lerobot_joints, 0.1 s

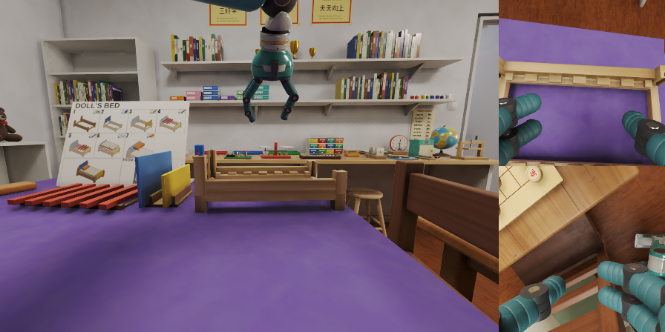R joints 135 104 -85 133 111 -91 -122, 375 -293 970, 9 0 -100, -100 0 -9, 25, tips 0 -22 145, 12 21 146, -12 21 147. L joints 142 74 -104 94 -97 81 -5, 639 314 1002, 43 31 -85, 59 -80 0, 64, tips 0 41 146, 12 -40 147, -12 -40 147. Torso joints 368. Base. Head 34 9. Camera 170 52 949, 82 56 -15, 56 -83 0
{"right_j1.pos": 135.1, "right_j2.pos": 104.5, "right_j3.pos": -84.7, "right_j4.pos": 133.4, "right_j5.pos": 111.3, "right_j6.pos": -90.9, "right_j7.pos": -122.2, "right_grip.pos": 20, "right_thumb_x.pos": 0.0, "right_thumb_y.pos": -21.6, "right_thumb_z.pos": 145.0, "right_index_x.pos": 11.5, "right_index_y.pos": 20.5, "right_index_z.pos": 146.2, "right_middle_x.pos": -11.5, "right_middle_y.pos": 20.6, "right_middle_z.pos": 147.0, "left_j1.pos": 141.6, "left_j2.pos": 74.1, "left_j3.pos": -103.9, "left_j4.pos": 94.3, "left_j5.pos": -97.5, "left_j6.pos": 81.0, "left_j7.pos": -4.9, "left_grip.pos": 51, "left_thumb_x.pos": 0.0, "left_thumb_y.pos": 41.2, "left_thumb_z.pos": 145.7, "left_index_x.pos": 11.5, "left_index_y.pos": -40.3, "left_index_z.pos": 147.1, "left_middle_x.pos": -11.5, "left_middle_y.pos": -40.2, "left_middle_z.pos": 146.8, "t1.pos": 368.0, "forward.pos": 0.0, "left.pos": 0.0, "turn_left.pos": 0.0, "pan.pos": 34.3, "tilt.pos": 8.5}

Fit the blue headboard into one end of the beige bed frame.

{"right_j1.pos": 135.1, "right_j2.pos": 104.5, "right_j3.pos": -84.7, "right_j4.pos": 133.5, "right_j5.pos": 111.3, "right_j6.pos": -90.9, "right_j7.pos": -122.1, "right_grip.pos": 20, "right_thumb_x.pos": 0.0, "right_thumb_y.pos": -21.6, "right_thumb_z.pos": 145.1, "right_index_x.pos": 11.5, "right_index_y.pos": 20.3, "right_index_z.pos": 146.2, "right_middle_x.pos": -11.5, "right_middle_y.pos": 21.0, "right_middle_z.pos": 146.8, "left_j1.pos": 141.7, "left_j2.pos": 78.3, "left_j3.pos": -103.8, "left_j4.pos": 97.1, "left_j5.pos": -97.5, "left_j6.pos": 81.2, "left_j7.pos": -6.4, "left_grip.pos": 34, "left_thumb_x.pos": 0.0, "left_thumb_y.pos": 29.0, "left_thumb_z.pos": 145.7, "left_index_x.pos": 11.5, "left_index_y.pos": -28.4, "left_index_z.pos": 147.1, "left_middle_x.pos": -11.5, "left_middle_y.pos": -28.0, "left_middle_z.pos": 146.8, "t1.pos": 368.0, "forward.pos": -0.1, "left.pos": 0.0, "turn_left.pos": 0.0, "pan.pos": 34.2, "tilt.pos": 8.6}
